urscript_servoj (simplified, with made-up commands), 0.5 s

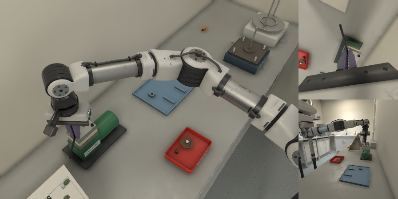R joints 9 98 -85 67 95 -98 -65, 814 260 169, 0 -1 -100, 84 54 -1, 4. Torso joints 612. Base. Camera 379 533 866, 36 -55 -75, -82 -57 3
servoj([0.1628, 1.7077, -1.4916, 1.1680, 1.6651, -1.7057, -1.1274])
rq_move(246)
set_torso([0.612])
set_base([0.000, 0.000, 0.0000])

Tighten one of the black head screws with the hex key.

servoj([0.1429, 1.7185, -1.5141, 1.1270, 1.6856, -1.6985, -0.7843])
rq_move(255)
set_base([0.000, 0.000, 0.0002])
